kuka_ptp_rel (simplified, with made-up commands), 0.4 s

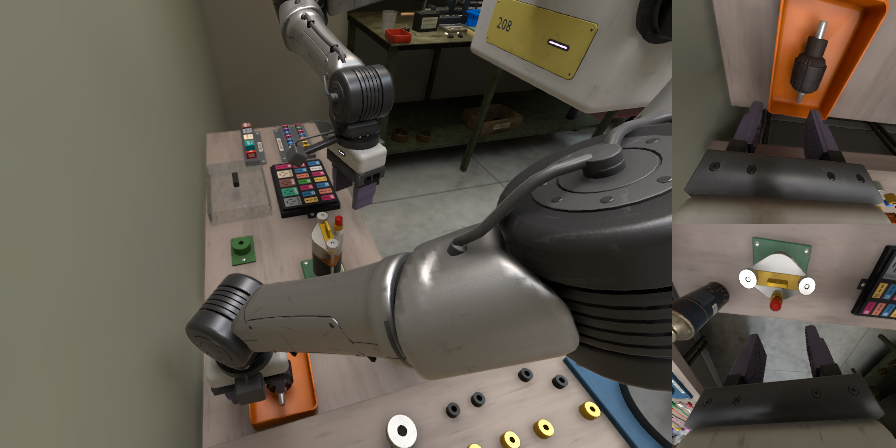R joints 77 13 -101 110 73 -82 82, 379 32 233, 0 0 -100, 29 -96 0, 50. L joints 78 31 -120 68 -86 53 -54, 589 264 102, 0 0 -100, -100 4 0, 50. Torso joints 526. Base. Camera 542 468 591, -21 -69 -69, -96 27 3

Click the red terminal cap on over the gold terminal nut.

R: PTP_REL {A1 1.83, A2 1.80, A3 0.18, A4 7.86, A5 0.86, A6 -1.63, A7 5.57}
L: PTP_REL {A1 -0.06, A2 -0.04, A3 0.01, A4 -0.12, A5 0.02, A6 -0.03, A7 -0.07}
